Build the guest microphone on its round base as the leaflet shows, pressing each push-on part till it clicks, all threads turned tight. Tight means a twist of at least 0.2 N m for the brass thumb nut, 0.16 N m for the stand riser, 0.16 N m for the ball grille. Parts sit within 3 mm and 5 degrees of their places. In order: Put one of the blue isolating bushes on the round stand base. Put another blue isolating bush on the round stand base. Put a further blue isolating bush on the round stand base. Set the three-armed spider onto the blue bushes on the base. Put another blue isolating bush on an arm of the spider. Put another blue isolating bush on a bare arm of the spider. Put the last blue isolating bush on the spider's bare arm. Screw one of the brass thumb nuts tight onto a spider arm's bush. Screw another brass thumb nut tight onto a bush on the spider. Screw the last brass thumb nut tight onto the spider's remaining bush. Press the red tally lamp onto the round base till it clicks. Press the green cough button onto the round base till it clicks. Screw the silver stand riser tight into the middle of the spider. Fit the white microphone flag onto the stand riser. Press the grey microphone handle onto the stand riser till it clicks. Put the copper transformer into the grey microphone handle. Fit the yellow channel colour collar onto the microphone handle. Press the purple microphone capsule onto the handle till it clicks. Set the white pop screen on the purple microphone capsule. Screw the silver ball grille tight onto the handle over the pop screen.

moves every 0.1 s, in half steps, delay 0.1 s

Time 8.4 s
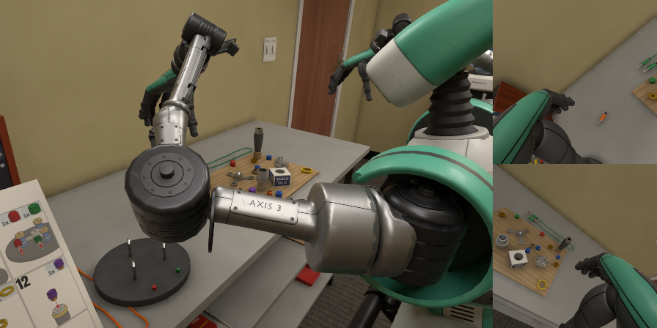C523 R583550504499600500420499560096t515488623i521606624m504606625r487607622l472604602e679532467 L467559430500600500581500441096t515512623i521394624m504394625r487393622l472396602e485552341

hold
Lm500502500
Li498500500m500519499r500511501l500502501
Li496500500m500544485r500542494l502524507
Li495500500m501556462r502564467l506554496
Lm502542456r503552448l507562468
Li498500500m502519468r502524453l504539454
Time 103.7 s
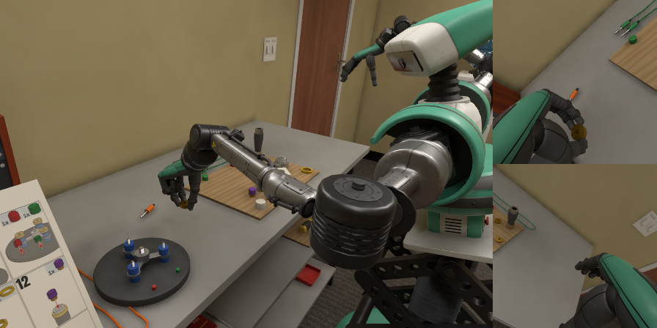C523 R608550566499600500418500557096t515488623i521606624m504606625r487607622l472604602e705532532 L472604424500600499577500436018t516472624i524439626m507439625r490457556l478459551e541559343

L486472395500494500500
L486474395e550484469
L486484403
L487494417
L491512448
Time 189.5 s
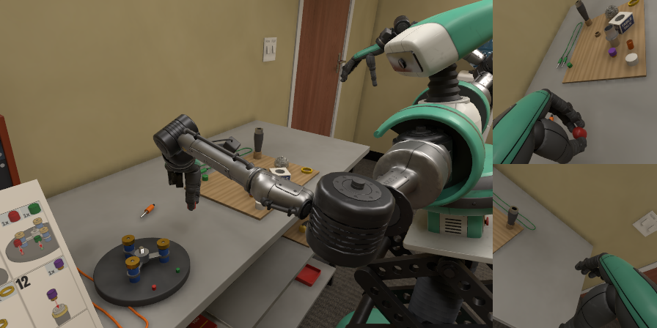C523 R608550566499600500418499557096t515488623i521606624m504606625r487607622l472604602e705532532 L477600417501600500510500401012t515470624i524444626m506442625r490458556l478458551e540559344

L479494391500490500500
L479498391498490500500
L479502393498490500500
L479508393500492500500e517502487
L480516397500494500500
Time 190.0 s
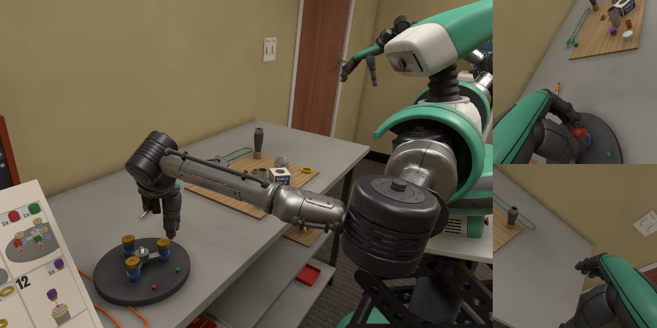C523 R608550566499600500418499557096t515488623i521606624m504606625r487607622l472604602e705532532 L471600389500600500520500402012t515470624i524444626m506442625r490458556l478458551e550556337

L483534413
L488548437
L494550466
L497538490
L500520500
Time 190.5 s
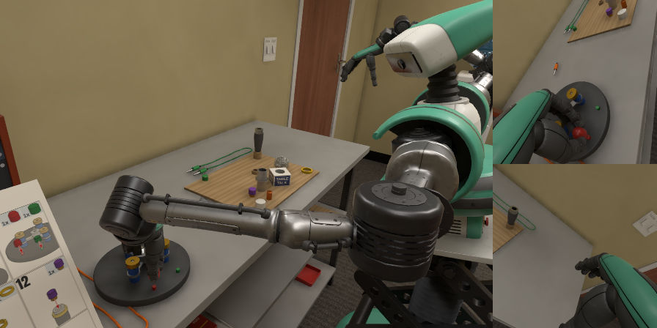C523 R608550566499600500418499557096t515488623i521606624m504606625r487607622l472604602e705532532 L468610372501600500521500402012t515470624i524444626m506442625r490458556l478458551e551557336

hold
hold
hold
L498500500
L498504502
L496508502
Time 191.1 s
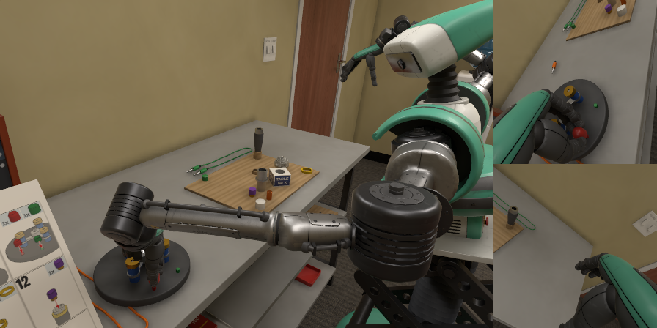C523 R608550566499600500418500557096t515488623i521606624m504606625r487607622l472604602e705532532 L468611372501600500521500402012t515470624i524444626m506442625r490458556l478458551e551557336

L498510502
L498510500
L500510500
L500510500
L502510500
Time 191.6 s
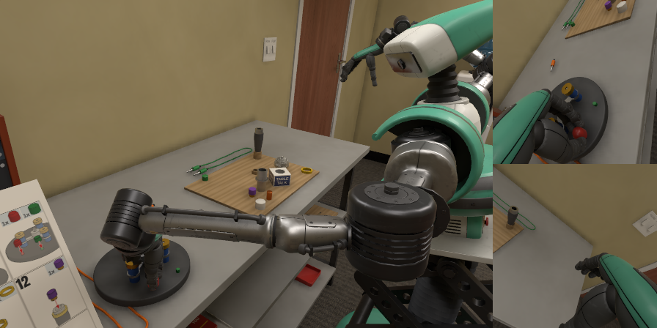C523 R608550566499600500418500557096t515488623i521606624m504606625r487607622l472604602e705532532 L467614373501600500521500402012t515470624i524444626m506442625r490458556l478458551e550558337

L500512500
L500514500
L500512500
L500500500t501487496m500505498r499499499
hold
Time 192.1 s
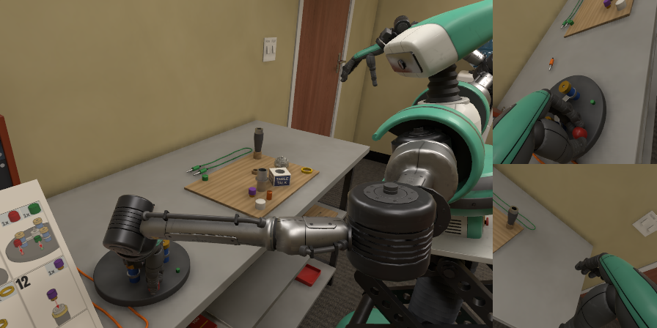C523 R609550566499600500418499557096t515488623i521606624m504606625r487607622l472604602e705532532 L468616373500600500521500402012t515470625i524444626m506442625r490458556l478458551e550558337

hold
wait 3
L500502500
L500508500t502480493i498511495m500508496r500500501
L502516500t503470488i497516493m500513493
L504524500
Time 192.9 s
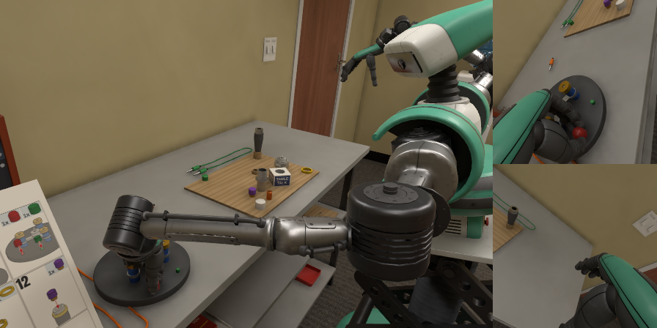C523 R609550566499600500418499557096t515488623i521606624m504606625r487607622l472604602e705532532 L467616373500600500521500402011t515470624i524444626m506442625r490458556l478458551e550558337

L504532500t504470488m499513494r500499500
L504538500m498514493
L502538500
L500534500
L498522500
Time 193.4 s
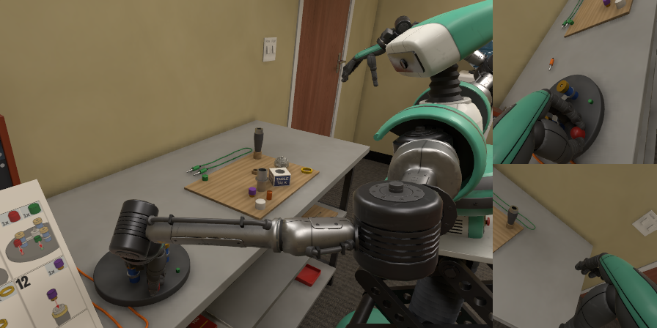C523 R609550566499600500418499557096t515488623i521606624m504606625r487607622l472604602e705532532 L468617373498600501522501402009t512469624i524447625m505442625r490457555l478458551e551557336

L496512500
L496504500
L496498500
L496496502
L496498502
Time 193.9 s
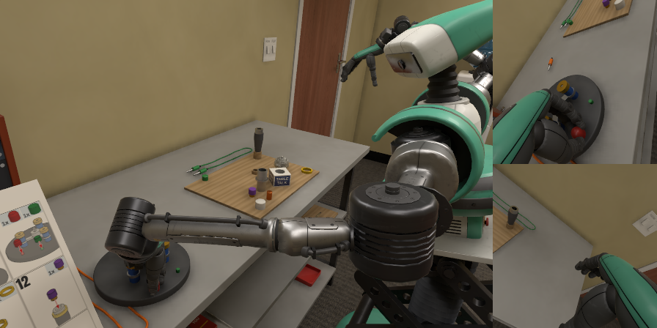C523 R609550566499600500418499557096t515488623i521606624m504606625r487607622l472604602e705532532 L468617372500600500521500402009t513468624i525447625m505442625r490457555l478458551e551557336

L496498502500500498500
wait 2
L496500502t504478492i497510496m500512495
Lt501492498i499504499m500504499
Lt500501500i500499500m500499500r500500499
L496498502t500501500i500499500m500499500r500500499
Lt500501500i500498500m500498500r499500500
L498494500t500501500i500498500m500497500r500500501
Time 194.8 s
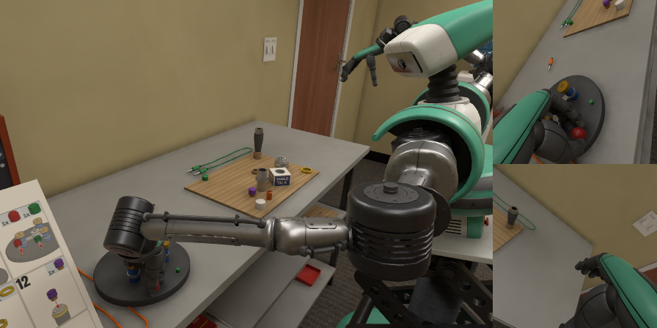C523 R609550566499600500418499557096t515488623i521606624m504606625r487607622l472604602e705532532 L468616373501600500521500402014t513471624i525444626m505440626r490458555l478458551e550558337

L498482500t500504500i500493500m500494500r500501502l500501501
L498466504t502510499i499485499m501490499r501501503
L501442514t502512500i499483500m501488500r500502507l500502503
L504428530t502507500m501491500r500501505l501502506
L506438560t501502500l501501504
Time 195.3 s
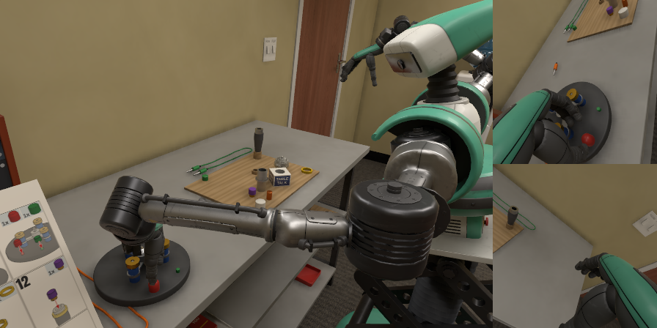C523 R608550566499600500418500557096t515488623i521606624m504606625r487607622l472604602e705532532 L468608375501600500521500402038t514481624i524428625m506428625r490460560l478460553e550557337

L505460588r500500502
L506480604500504500500t500499500r500500502l500500502
L508492606500508500500r500500502
L508500606500512500500r500500502
L508502606500514500500r500500502l501500502
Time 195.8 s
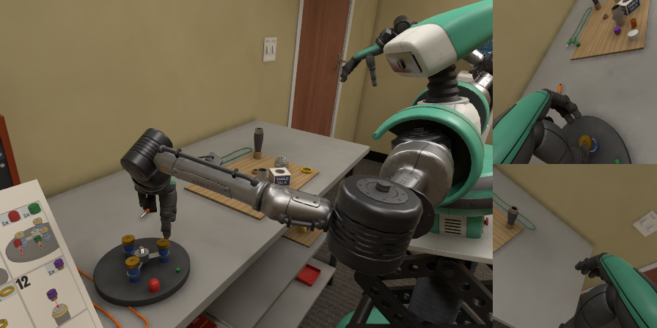C523 R608550566499600500418500557096t515488623i521606624m504606625r487607622l472604602e705532532 L470600398501600499518499402041t515482624i524425626m506425625r490460564l478461558e546558339

L508504606502516500500r500500502
L508506606502516500500
L508508606500516500500
L506506606500518500500e453510553
L506506606502518500500
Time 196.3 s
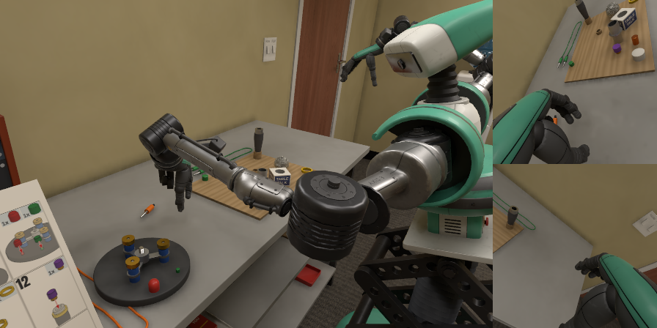C523 R608550566499600500418499557096t515488623i521606624m504606625r487607622l472604602e705532532 L472602426501600499503499400041t515482624i524425626m506425625r490460566l479461560e535562350

L506506606502518500500
L508510604500518500500
L506508606500520502500
L506506606500520502500
L506506606500518500500
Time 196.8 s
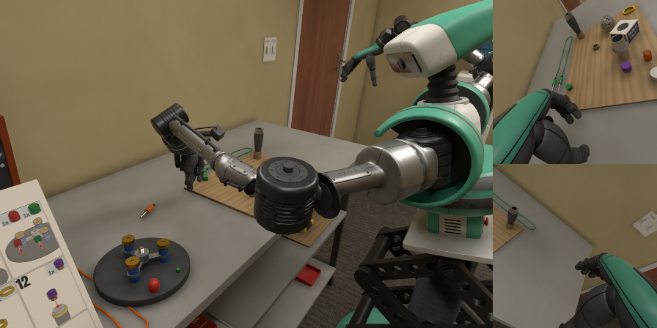C523 R608550566499600500418499557096t515488623i521606624m504606625r487607622l472604602e705532532 L473604453501600499486499401041t515482624i524425626m506425625r490460566l479461560e523565368

L506508604502516500500e471502590
L504508606502516502500
L504508606500516502500
L504510604500514500500
L504516594500512500500
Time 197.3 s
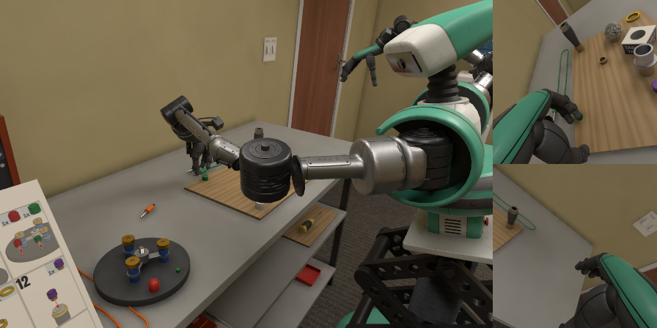C523 R608550566499600500418499557096t515488623i521606624m504606625r487607622l472604602e705532532 L475606481501600499471499404041t515482624i524425626m506425625r490460566l479461560e517566393

L503524576502508502500
L503530544502504502500
L501530516
L500518502
hold
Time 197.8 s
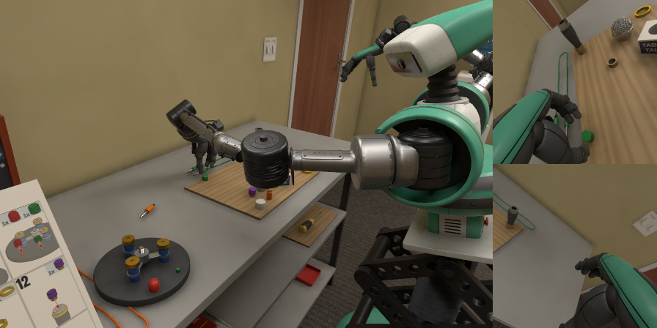C523 R608550566499600500418500557096t515488623i521606624m504606625r487607622l472604602e705532532 L476612494501600499466500406041t515482624i524425626m506425625r490460566l479461560e518568410

hold
L498514498t500498500i500504500m500503500
L498528496t500495500i500506500m500505500
L498534496m500505500
L500528498t500496500i500506500m500505500e500504500
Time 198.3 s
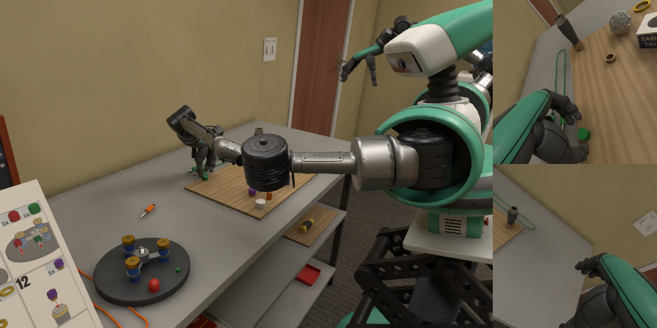C523 R608550566499600500418500557096t515488623i521606624m504606625r487607622l472604602e705532532 L475616494501600500466500406035t515479624i524430626m506429626r490460566l479461560e518570410

L500518500t500497500i500506500m500505500
Lt500497500i500506500m500505500
Lt500496500i499506500m500505500
Lt500496500i499506500m500505500
Lt500496500i500506500m500505500
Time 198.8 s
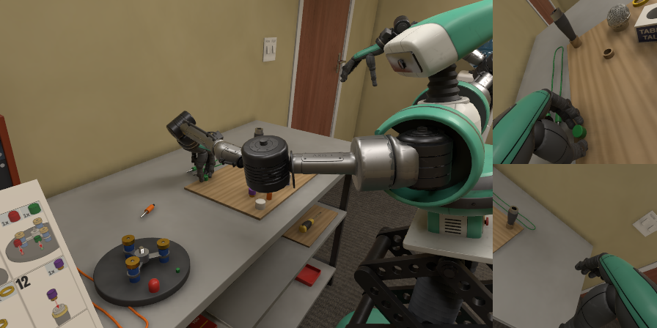C523 R608550566499600500418500557096t515488623i521606624m504606625r487607622l472604602e705532532 L475620494501600500466500406022t515474624i524438626m506436626r490460566l479461560e518570410

Lt500496500i500506500m500506500
Lt500496500i500506499m500506499
Lt500501500i500501499m500506499
Lt500496499i499503499m500501499
Lt501491498i499504499m500502499r500500499l500500499
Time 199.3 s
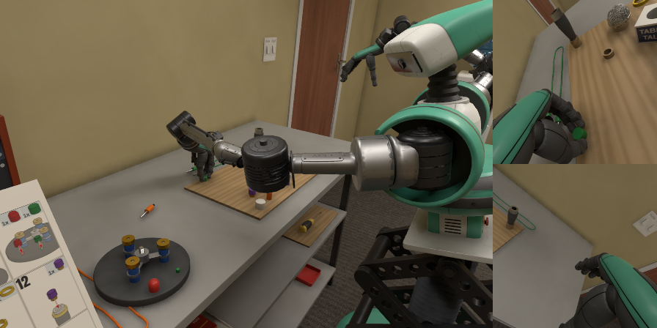C523 R608550566499600500418500557096t515488623i521606624m504606625r487607622l472604602e705532532 L475620494501600500466500406015t515473625i524443625m506443625r490460566l479461560e518570410

L502496500t501488497i499505499r500500497l500500497
L502484498t501490498l501500497
L501470488i499506498m500504498r500500497
L505466456500498500500m500505498r500500497l501499498
L507472419500496500500t501491498l500500498
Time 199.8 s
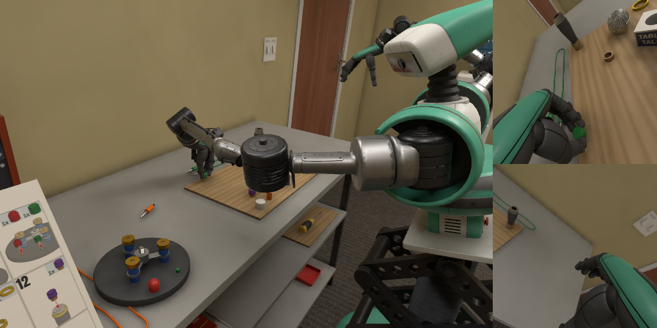C523 R608550566499600500418500557096t515488623i521606624m504606625r487607622l472604602e705532532 L475616492501600500466500406013t515471624i524444626m506442625r490460562l479461557e518569409

L510480395500494500500t501490497r500500497l500500498
L509484389500492500500t502488497i498506498r500499497l500500498
L509486389500492498500t502487497i498507498m500506498l500499498e517490391
L507486389500492498500t502488497r500499497l500499498
L505486387498492498500m499506497l500499498
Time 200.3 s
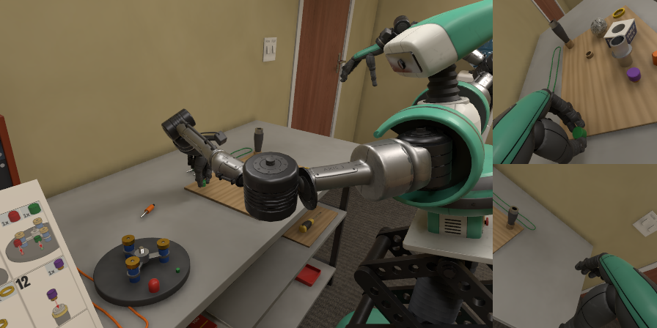C523 R608550566499600500418500557096t515488623i521606624m504606625r487607622l472604602e705532532 L477611466500600500472500404012t515470624i524444626m507442626r490459558l479460553e519568382

L505484387498492498500
L505484387500492498500r500499499l500499499
L503484390500492498500
L501484390500492498500
L501482390500492498500
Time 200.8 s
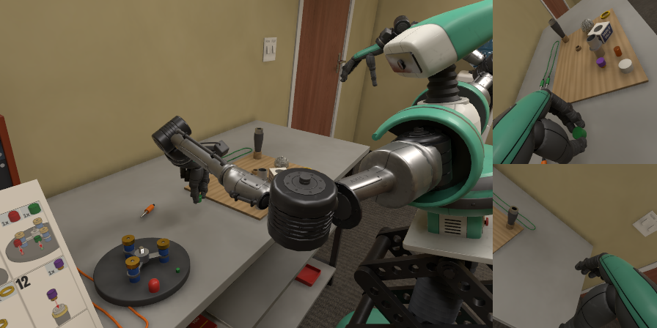C523 R608550566499600500418499557096t515488623i521606624m504606625r487607622l472604602e705532532 L478607437501600500480500402012t515470624i524444626m506443625r490458556l478458551e528565359

L499482390498492500500
L499482390498494500500
L497484390500494498500
L495488390500496498500
L495494390
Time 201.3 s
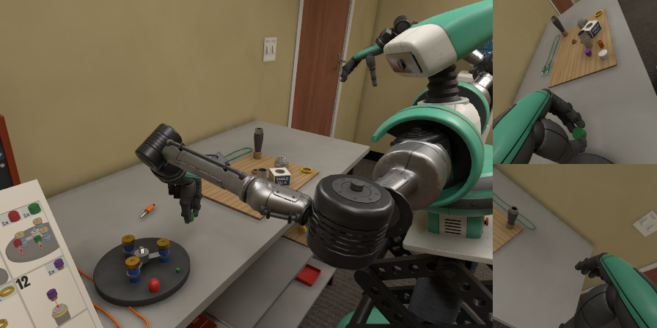C523 R608550566499600500418500557096t515488623i521606624m504606625r487607622l472604602e705532532 L478603408501600500486500401012t515470624i524444626m506443625r490458556l478458551e541560344

L494502394
L494522410
L494540434
L498544464
L499536488
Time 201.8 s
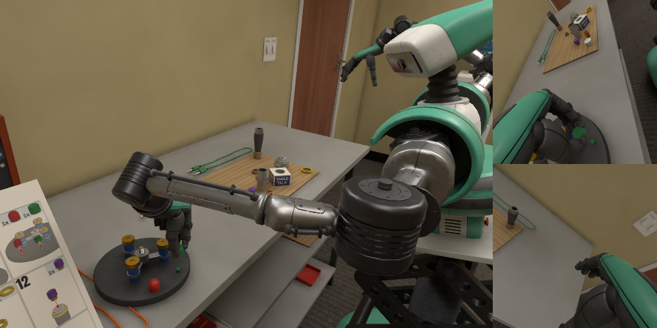C523 R608550566499600500418499557096t515488623i521606624m504606625r487607622l472604602e705532532 L476607385501600500486500401012t515470624i524444626m506443625r490458556l478458551e547557338

L500520500
hold
L500500500t500488496i499507497m500504498r499499499
hold
L500500500
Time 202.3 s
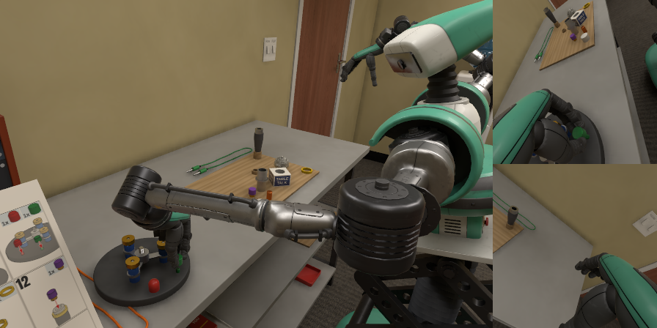C523 R608550566499600500418499557096t515488623i521606624m504606625r487607622l472604602e705532532 L476611385501600500486500401012t514470624i524444626m506442625r490458556l478458551e547557338

L500504502
L500508502
L500512502
L500512500t503488497m500506498
L500512500
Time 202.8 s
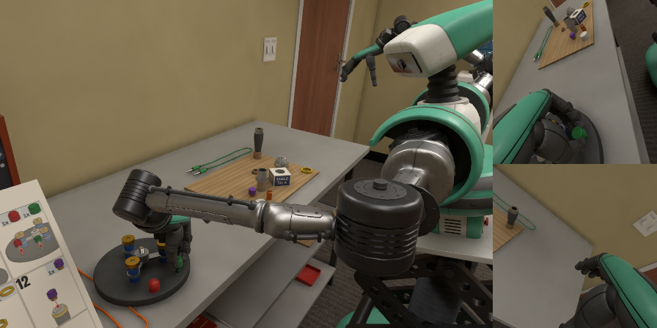C523 R608550566499600500418500557096t515488623i521606624m504606625r487607622l472604602e705532532 L476613385501600499486500401012t514470624i524444626m506442625r490457556l478458551e547557339

L500510500
L500512500
L500512500
L502512500
L500498500
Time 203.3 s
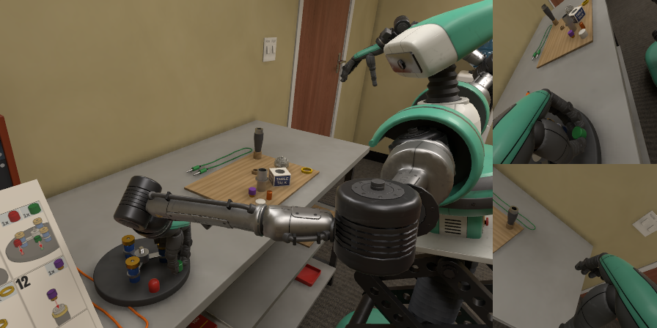C523 R609550566499600500418499557096t515488623i521606624m504606625r487607622l472604602e705532532 L476616385501600499486500401012t514470624i524445626m506442626r490457556l478458551e547558339

hold
hold
hold
hold
hold
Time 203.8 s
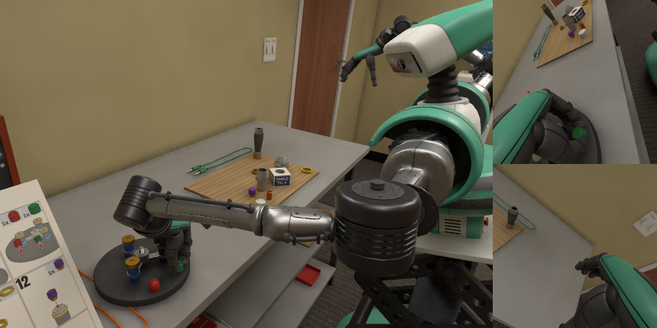C523 R608550566499600500418499557096t515488623i521606624m504606625r487607622l472604602e705532532 L476615385501600499486500401012t515470624i524444626m506443626r490457556l478458551e547558339

L500500500
L500502500
hold
L502502500
L502504500
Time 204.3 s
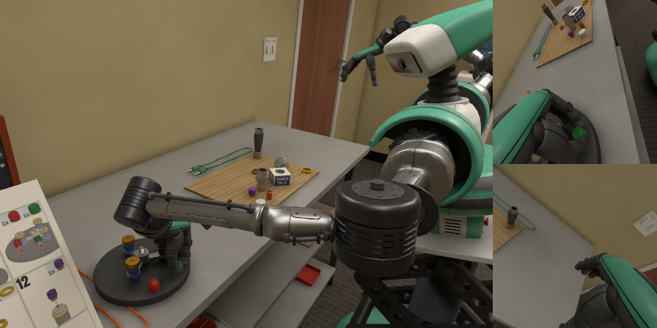C523 R608550566499600500418499557096t515488623i521606624m504606625r487607622l472604602e705532532 L476616385501600499486500401012t515470624i524444626m506443626r490457556l478458551e547558339

hold
L500502502
hold
L498504502
L500502500
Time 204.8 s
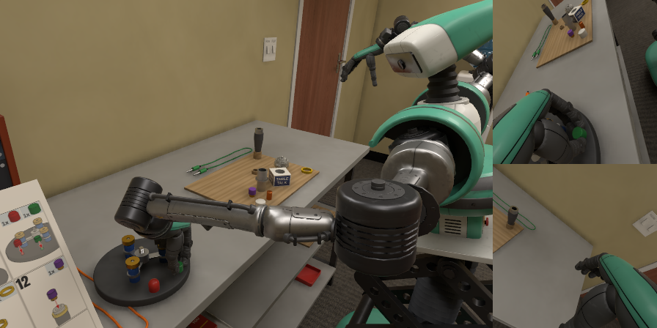C523 R608550566499600500418499557096t515488623i521606624m504606625r487607622l472604602e705532532 L476616385501600500486500401012t515470624i524445626m506443626r490457556l478458551e547558339

hold
hold
hold
hold
L500504500
L500508500
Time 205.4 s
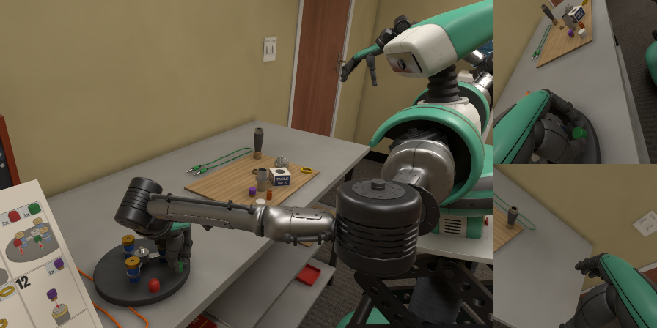C523 R609550566499600500418499557096t515488623i521606624m504606625r487607622l472604602e705532532 L476616385501600500486500401012t515470624i524445626m506443626r489457556l478458551e547558339

L500510500
L500500500500500500500
hold
hold
hold
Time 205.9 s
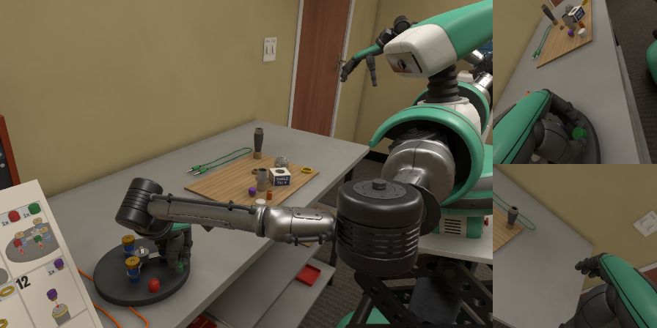C523 R608550566499600500418500557096t515488623i521606624m504606625r487607622l472604602e705532532 L476616385500600500486500401012t515470624i524445626m506443626r489457556l478458551e547557338

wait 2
L500502500498500498500t502490498i498505499m500504498
Lt501496499i499502499m500502499
Lt500501500i500500499m500499500
L500500500t500501500i501499500
L498492500t500502500i500498500m500498500
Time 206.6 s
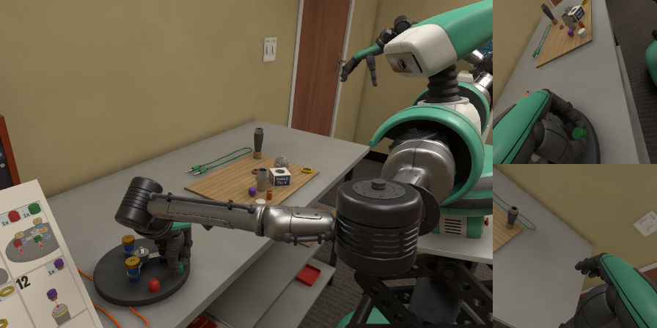C523 R609550566499600500418499557096t515488623i521606624m504606625r487607622l472604602e705532532 L476616385501600499486499401014t515472624i524444626m506442626r489457555l478458551e547557339

L498484500t500502500i500497500m500497500
L498480498t500504500i500495500m500494500r500500501l500500501
L500482496t500502500i500492500m500494500r500501504l501502503
Lt501500500l500501503
Lt500497500i499496500r500502506l501502505
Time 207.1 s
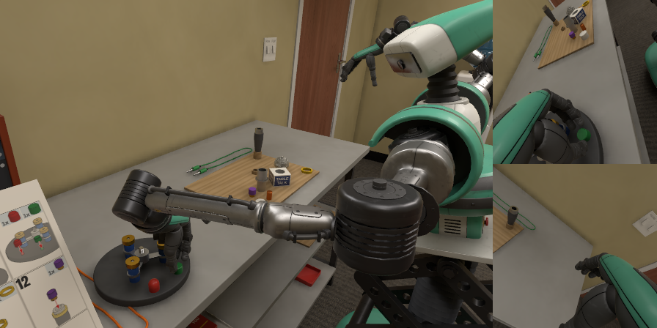C523 R608550566499600500418499557096t515488623i521606624m504606625r487607622l472604602e705532532 L476613385501600499486499401023t515475624i525438626m506436626r490458557l478459552e547557339

Lr500500504
Lr500500504l500500503
Lt500497500i500504500m500504500r500501504l501500503
L500500500t500495500i500506500m500506500
L500502500t500495500i500506500l501501502
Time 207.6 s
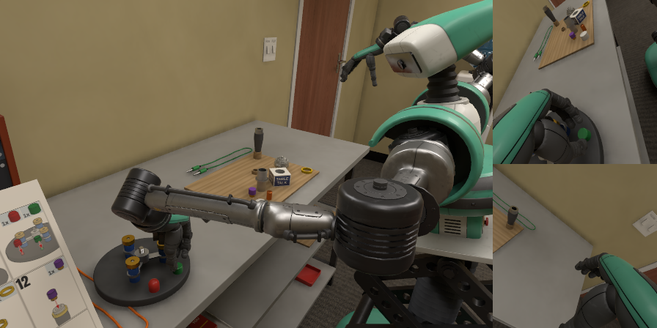C523 R608550566499600500418500557096t515488623i521606624m504606625r487607622l472604602e705532532 L476612385501600499486499401023t515472624i524435626m506435626r490459564l478460558e547557339

L500504500t500495500i500506500m500506500r500500501
L500504500t500496500i500506500m500506500
L500504500t500496500i500506500m500506500
L500504500t500496500i500507499m500506499
L500506500t500495500m500501499
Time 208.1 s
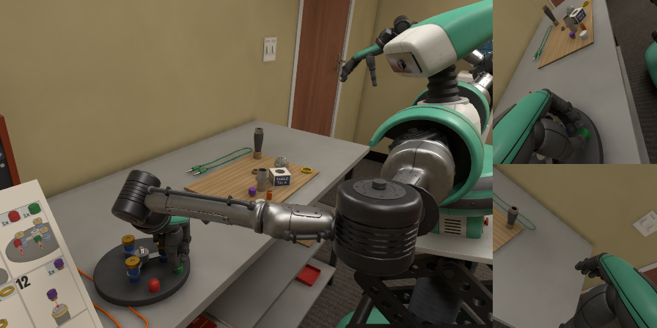C523 R608550566499600500418500557096t515488623i521606624m504606625r487607622l472604602e705532532 L476613385501600499486499401006t515465624i524444626m506445626r490460566l479461560e547557339

L500510498t500495500
L502518496t500498500m500501500
L502526498t501493497i499502499m500505498r500500499l500500499
L504534498t501492497i499503499r500499498l500499498
L504540498t501491497r500500497
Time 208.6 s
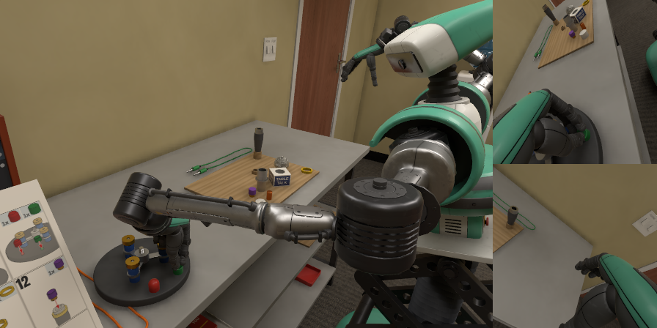C523 R609550566499600500418499557096t515488623i521606624m504606625r487607622l472604602e705532532 L476614385500600500486500401000t515462625i524449625m506445626r490460566l479461560e547557339

L504542498t502490497i499504499m500507497r500500497l501500497
Lt502489496i499504498r500500497l500500498
Lt502487496i498505498l500500498
L504540496t502486496m500508497r500499498l500499498
L502532496t503485495i498506498m500508496r500499498
